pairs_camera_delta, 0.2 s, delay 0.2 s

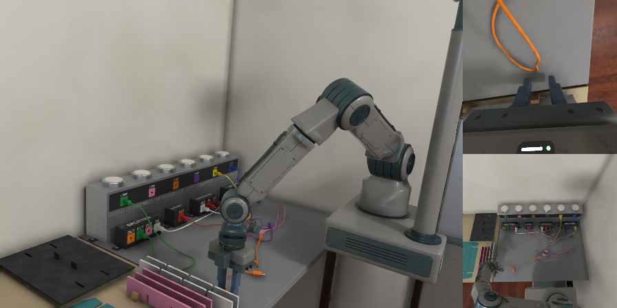R -9 342 976, -8 97 21, 79 19 -59, 30. Camera 573, 8 -97 -22

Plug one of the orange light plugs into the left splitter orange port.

position x=+14 y=-51 z=+7 rotation rx=+4.4 ry=+11.1 rz=-3.2
